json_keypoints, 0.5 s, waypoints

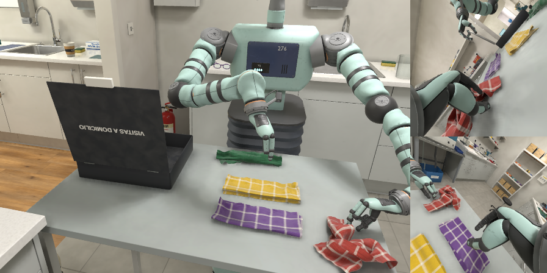R 525 15 183, -4 17 -98, 97 25 0, 13, tips 13 22 105, 13 57 105, 6 37 62. L 581 261 23, 24 -50 -83, -21 81 -55, 12, tips 13 -22 104, 13 -57 105, 6 -37 62. Base. Camera 1310 -8 598, -89 -18 -43, -20 98 1
{"right": {"points": [529.5, -5.6, 301.3, 508.9, 10.7, 183.1, 540.3, 19.0, 183.2], "thumb": [12.6, 21.8, 104.8], "index": [12.6, 56.9, 105.4], "middle": [5.7, 37.0, 62.2]}, "left": {"points": [551.9, 321.5, 122.4, 577.1, 274.4, 13.8, 583.9, 248.3, 31.5], "thumb": [12.6, -22.1, 104.2], "index": [12.6, -56.8, 105.0], "middle": [5.5, -37.0, 61.8]}, "base": [0.0, 0.0, 0.000]}

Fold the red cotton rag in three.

{"right": {"points": [529.6, -5.8, 301.2, 508.9, 10.4, 183.0, 540.4, 18.7, 183.1], "thumb": [12.5, 21.1, 104.6], "index": [12.7, 57.0, 105.4], "middle": [5.6, 37.0, 62.3]}, "left": {"points": [561.0, 296.5, 125.4, 586.1, 249.4, 16.8, 593.0, 223.2, 34.5], "thumb": [12.5, -22.0, 104.3], "index": [12.6, -57.6, 105.6], "middle": [5.5, -37.4, 61.0]}, "base": [0.1, 0.0, 0.000]}
